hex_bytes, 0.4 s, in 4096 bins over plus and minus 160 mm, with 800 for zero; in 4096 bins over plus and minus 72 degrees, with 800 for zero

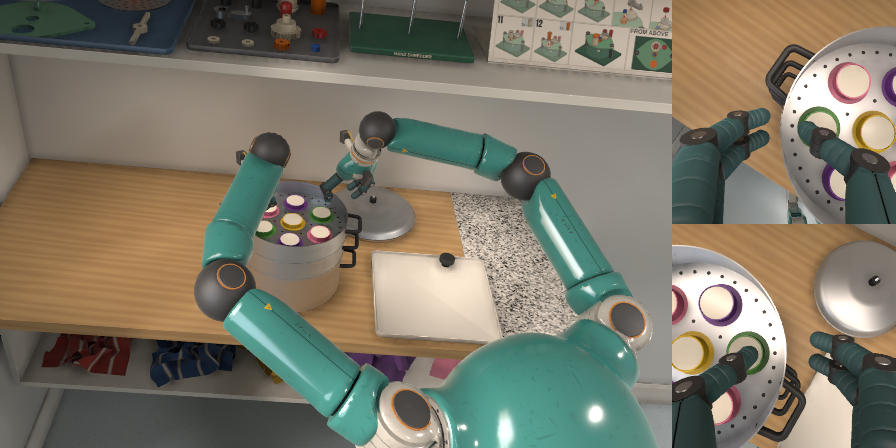R 100 882 1254, -20 91 36, 86 -1 51, 47, tips 0 -33 145, 12 32 147, -12 31 147. L -101 881 1142, -21 91 36, 87 1 49, 25, tips 0 21 146, 12 -21 147, -12 -21 147. Base. Camera 1097, 6 61 79, 100 -10 0

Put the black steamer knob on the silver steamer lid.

6DDABC78381178570B92C80080080080080080080080080071577874C800800800CAB800800800800800800800800800800800800
